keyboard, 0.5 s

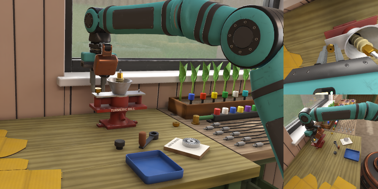R -135 233 1041, 0 100 0, 92 0 40, 23. Camera 372, 2 23 97, 100 -7 0

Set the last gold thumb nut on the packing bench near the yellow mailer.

> a1 r46 e2 x23
